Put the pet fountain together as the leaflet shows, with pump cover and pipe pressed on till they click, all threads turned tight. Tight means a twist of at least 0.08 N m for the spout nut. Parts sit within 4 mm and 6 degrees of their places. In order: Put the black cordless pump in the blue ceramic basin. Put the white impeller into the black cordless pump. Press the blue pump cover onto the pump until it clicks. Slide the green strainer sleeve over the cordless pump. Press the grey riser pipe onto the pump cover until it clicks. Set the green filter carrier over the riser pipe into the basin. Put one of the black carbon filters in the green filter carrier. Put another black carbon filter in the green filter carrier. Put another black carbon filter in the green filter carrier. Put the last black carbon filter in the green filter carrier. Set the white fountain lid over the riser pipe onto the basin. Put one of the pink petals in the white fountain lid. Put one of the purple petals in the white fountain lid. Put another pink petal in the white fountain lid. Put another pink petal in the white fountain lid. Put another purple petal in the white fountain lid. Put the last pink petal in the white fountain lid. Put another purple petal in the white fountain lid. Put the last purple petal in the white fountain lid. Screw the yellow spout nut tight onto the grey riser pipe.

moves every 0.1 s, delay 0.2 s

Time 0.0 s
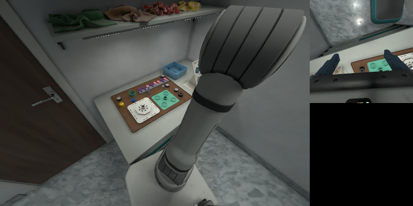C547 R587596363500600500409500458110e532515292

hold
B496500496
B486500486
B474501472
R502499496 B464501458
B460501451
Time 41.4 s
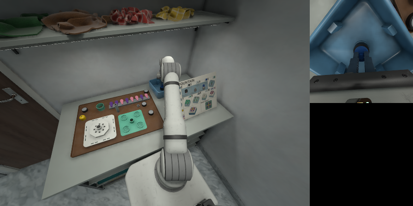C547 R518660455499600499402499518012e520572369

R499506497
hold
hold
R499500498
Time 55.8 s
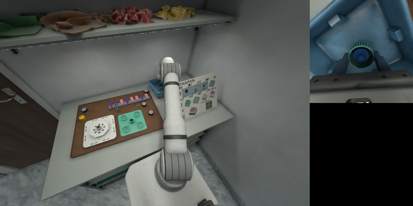C547 R518666454500600499400500501059e520573368

R500506499
hold
hold
hold
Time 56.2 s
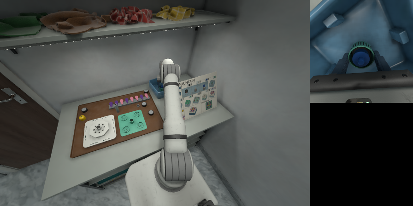C547 R518668455500600499400500501059e520574369

R500501500500500499514
hold
R500501500500500500500
hold
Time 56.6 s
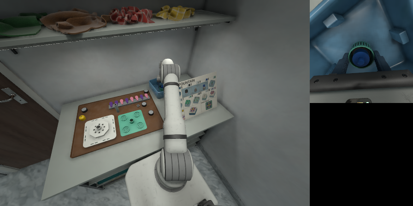C547 R518668455500600499400500501059e519574369

hold
hold
R500493500
R499481499
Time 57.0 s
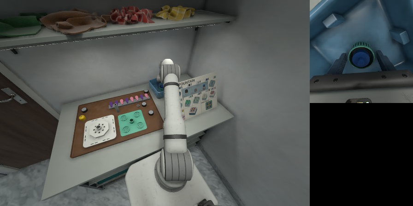C547 R518669455500600499400500501073e519575369

R494468495
R486460489
R473460480500500500464
R460467471
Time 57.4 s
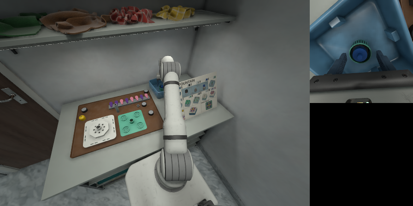C547 R515658453500600499400500501073e518567365

R450475464
R446482460
R445486459
R445490459
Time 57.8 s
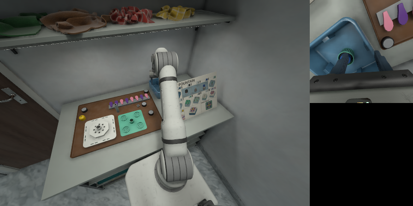C547 R500647441500600500400500501058e512555358

R445491460
R445492459
R445493459
R445494459
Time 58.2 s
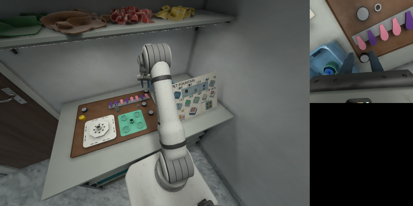C547 R474643422500600500400500501037e499542343

R444495459
R444496459
R444498458
R445499459
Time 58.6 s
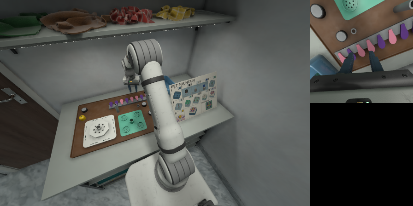C547 R452641405501600500400501501037e490537334

R448502461
R452505465
R463511473
R477517483
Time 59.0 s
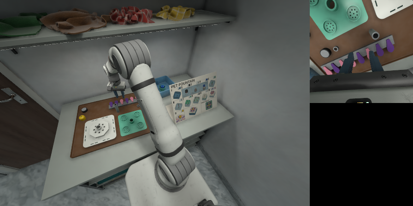C547 R430642389501600500400501501037e480536327

R490517492
R497512497
R499505500
R500502500
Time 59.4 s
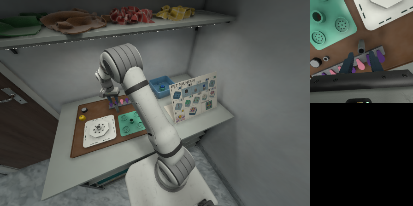C547 R424648385501600499400501501037e476538326

hold
hold
hold
R501505499
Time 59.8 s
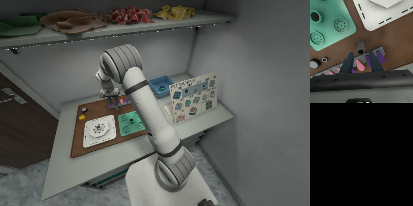C547 R424648385500600499400500501037e476539327

R501512498
R501522499
R500531500
R500540500
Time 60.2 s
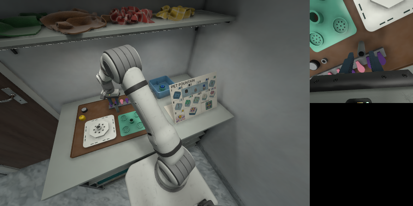C547 R424653384500600499400500501037e475540328

R500545499
R500538499
R500527500500500500463
R501513500
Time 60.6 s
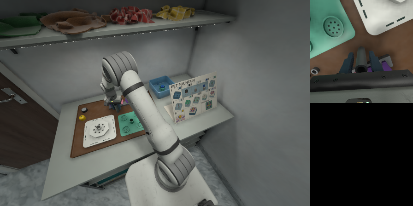C547 R424670384501600499400501501037e470548333

hold
hold
hold
hold
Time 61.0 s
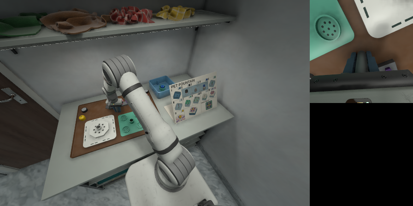C547 R424673384500600499400500501021e469550335

R500497500
R500488500
R500476500
R503463502
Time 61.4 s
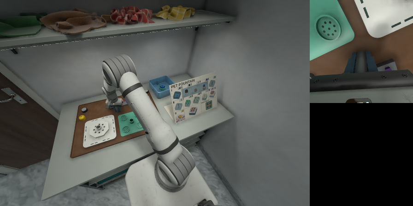C547 R424671384501600499400501501021e469549334

R508458505
R519461515
R532469524
R543478533
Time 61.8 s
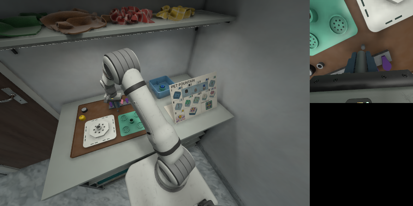C547 R428656387500600499400500501021e476541330

R549485537
R552490539
R553492540
R553494540
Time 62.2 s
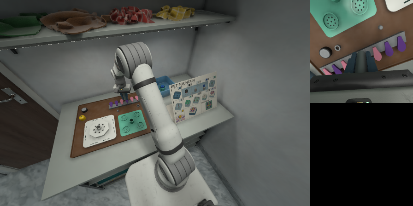C547 R444649399500600499400500501021e484539333

R553495540
R553496539
R553496539
R553497539
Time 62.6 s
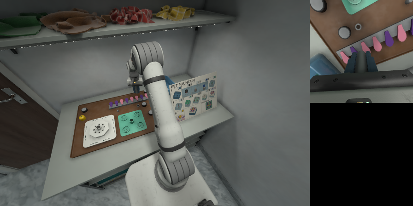C547 R468647418500600499400500501021e496542342

R553498540
R553499540
R553500540
R552501539
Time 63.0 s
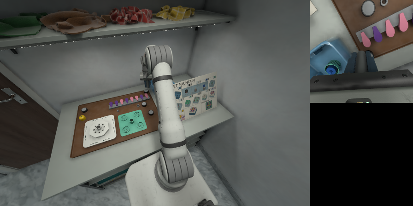C547 R490646434500600499400500501021e506548352

R551503538
R547507535
R540511529
R526516519
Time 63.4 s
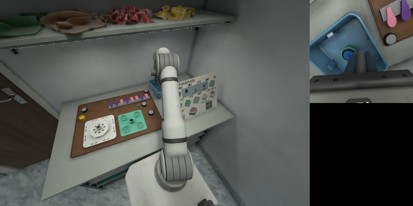C547 R511647450500600499400500501021e516561362

R513518510
R504514504
R501507502
R500503500
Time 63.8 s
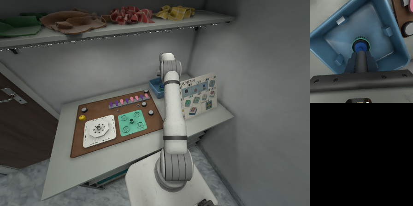C547 R518653455500600499400500501021e519568366

hold
hold
hold
hold
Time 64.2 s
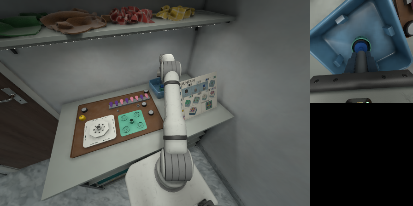C547 R518655455500600499400500501021e519569367

R500504498
R501509496
R501512497
R500512499
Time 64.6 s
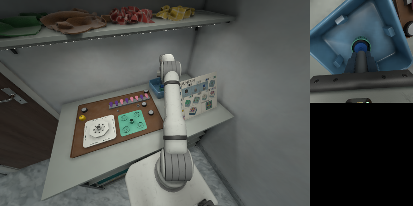C547 R518656455500600499400500501021e519569366

R500513500
R500514500
R500514500
R500514499
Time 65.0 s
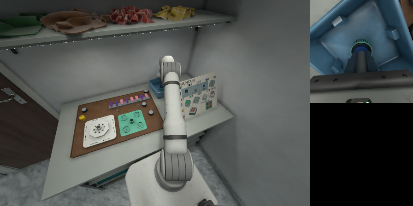C547 R518661454500600499400500501021e519571367

R500519499
R500523499
R500524499
R500522500
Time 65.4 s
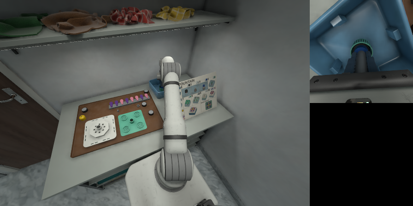C547 R518662456500600501400500501021e519571369

R500514500
R500506500
R500500500
R500495499
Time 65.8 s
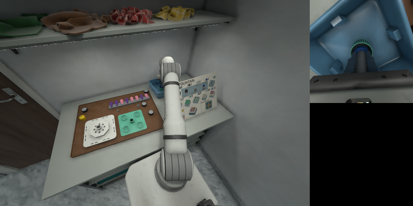C547 R518662455500600499400500501021e519572368

R500494499
hold
hold
hold
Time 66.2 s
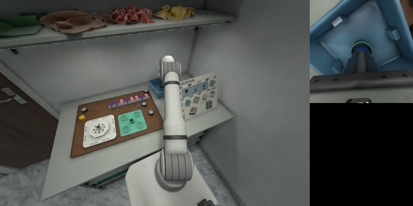C547 R518661454500600499400500501021e519570367

hold
R500502500
R500505500500500500516
R500505500
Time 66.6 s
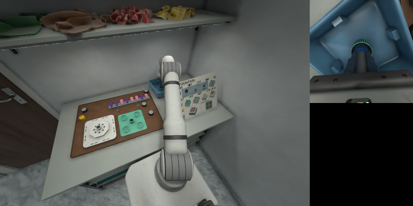C547 R518661454500600499400500501021e519570367

hold
hold
R500498500
R500488500
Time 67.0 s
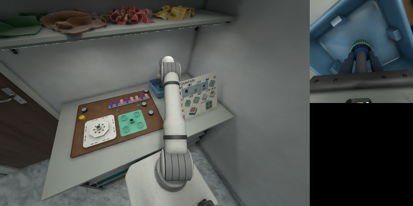C547 R518662454500600499400500501037e519571367

R500474500
R500457500
R500446499
R498440496
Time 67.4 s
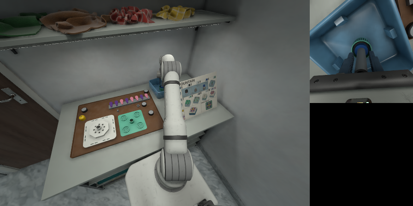C547 R518653454500600499400500501037e519567366

R494441492500499500500
R487452482500498500500
R480467470500497500513
R472484457500495500500
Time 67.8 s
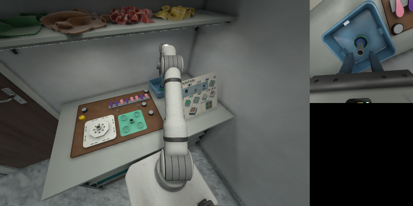C547 R516630451500600500400500500037e518557359

R467496449500494500500
R464506445499494500500
R464511445499494500500
R464515445500494500500
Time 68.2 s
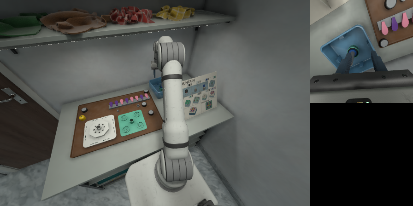C547 R505626435500600500400500493050e514543348

R464517445500494500500
R465518446499494501500
R465520447499494501500
R465521447499495500500
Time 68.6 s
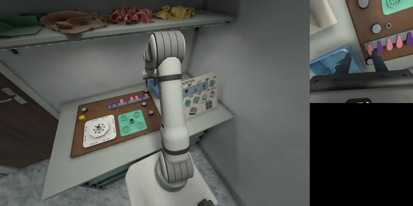C547 R490632412501600500401501485050e509531333

R465521446500495500500
R465522447500494500500
R466523448499494501500
R465525449499494501500
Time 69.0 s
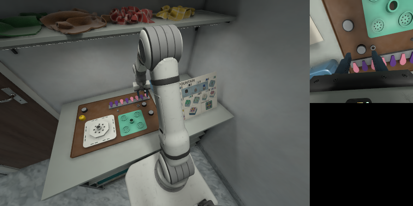C547 R476641390501600500403501477050e503526323

R466527449499495501500
R470528453500495500500
R475528461500496500500
R483527475
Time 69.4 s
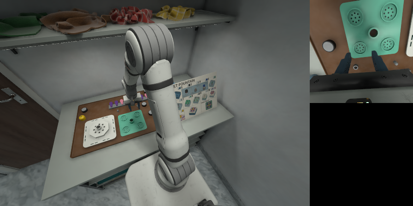C547 R462652369500600500405500469050e497524316

R491524486499498501500
R497517495
R499509498
R500503500
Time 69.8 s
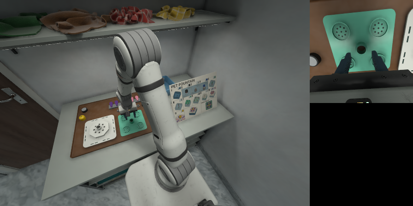C547 R456662359500600499406500466050e489527317

hold
hold
hold
R501509500
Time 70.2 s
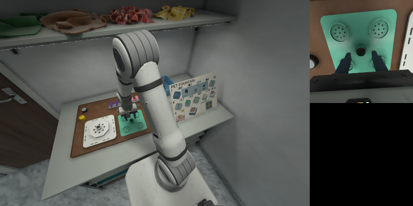C547 R456664359500600499406500466050e488528318

R501518500
R501522500
R500519500500500500460
R500511500500500500460
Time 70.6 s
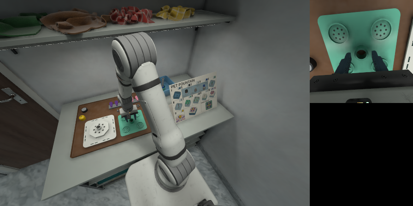C547 R456669359500600499406500466050e486531322

R500504500500500500460
hold
hold
R500500500
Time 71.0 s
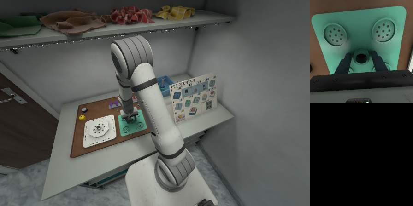C547 R456672359500600499406500466050e484532324

hold
R500500500500500500460
R500500500500500500464
hold
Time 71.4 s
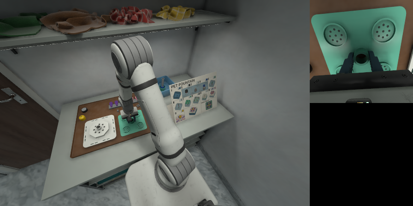C547 R456672359500600499406500466036e484532324

R500498500
R500487500
R501473501
R503456505
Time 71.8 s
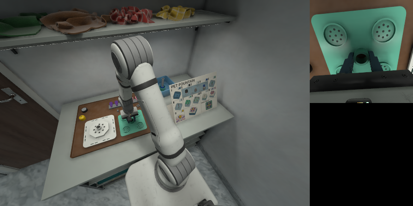C547 R456672359500600499406500466035e484532324

R507446512
R515446526500499500500
R522453539500498499500
R528462549500498499500
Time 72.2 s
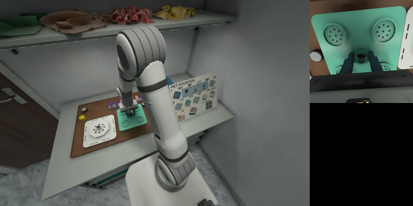C547 R459651365500600499406499465035e495524314

R530469553500497500500
R532474555500497500500
R533478557501497500500
R533481559501497499500
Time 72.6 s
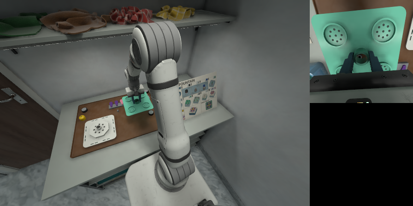C547 R469639383499600499408499462035e501523316

R533483558501497499500
R533484559501497500500
R532487557500497500500
R529493551
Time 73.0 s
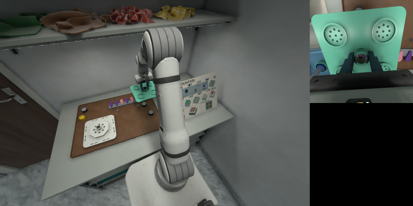C547 R483631406500600499409500458035e505528326

R524501543501498499500
R516509528
R509515515501499500500
R503514505
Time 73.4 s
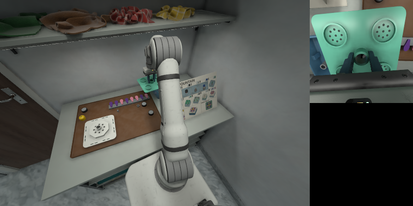C547 R495630427500600499411500455035e509538342

R500509501
hold
hold
R500499500
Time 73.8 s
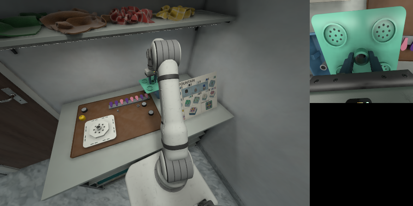C547 R495634429500600499411500455035e509540344

hold
R502500501
R509500509
R518500520
